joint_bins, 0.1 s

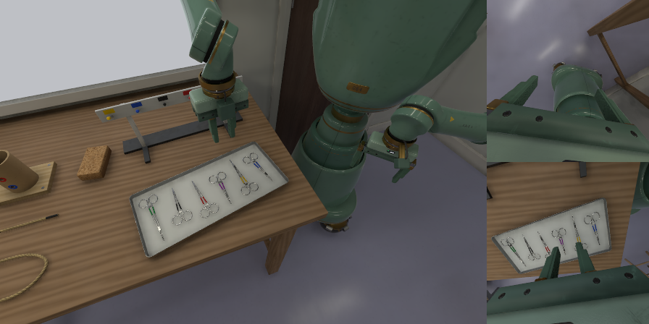R joints 105 41 -114 93 -110 84 150, 520 -233 937, 2 0 -100, -83 56 -1, 31. L joints 16 30 -51 123 73 -130 106, 284 139 766, 0 0 -100, 0 -100 0, 110. Torso joints 330. Camera 819 6 1299, -53 -33 -78, -51 86 -2

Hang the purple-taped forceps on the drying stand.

133 130 129 132 128 132 128 71 128 129 127 129 126 129 128 255 121
